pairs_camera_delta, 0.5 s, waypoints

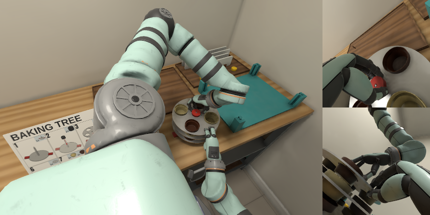R 176 94 584, 9 -43 90, 2 -90 -43, 0, tips 12 33 105, 18 44 105, 3 46 105. L 155 15 635, 3 65 76, 76 47 -44, 22, tips 13 -23 103, 21 -53 104, 3 -62 106. Base. Head 67 48. Camera 612, -3 -65 -76

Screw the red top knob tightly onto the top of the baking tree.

R: position x=+0 y=-1 z=+0 rotation rx=-0.2 ry=+0.0 rz=+0.0 thumb thumb_x=+1 thumb_y=+19 thumb_z=-8 index index_x=-1 index_y=-9 index_z=-3 middle middle_x=+0 middle_y=-4 middle_z=-2 | L: position x=-4 y=+3 z=+1 rotation rx=-0.1 ry=+0.2 rz=+0.5 grip=+6 thumb thumb_x=+5 thumb_y=+6 thumb_z=+1 index index_x=+6 index_y=-2 index_z=+0 middle middle_x=-1 middle_y=+0 middle_z=-1 | base forward=+0 left=+0 turn_left=+0.0
